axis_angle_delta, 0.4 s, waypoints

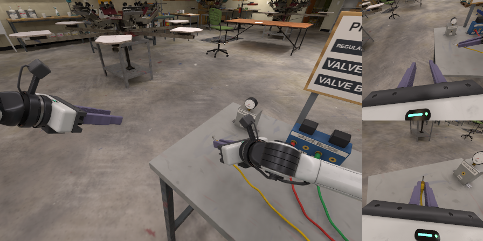R 587 -98 75, 75 30 -59, 38 -93 0, 13. L 536 241 210, 71 -41 -57, -50 -87 0, 45. Base. Camera 157 6 491, 80 6 -60, 7 -100 0

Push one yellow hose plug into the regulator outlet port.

right position: 3.8 -2.4 0.1; rotation: 0.01 0.00 -1.00 25.2; gripper: 0.0
left position: 0.0 0.0 0.0
base: 0.0 0.0 0.0
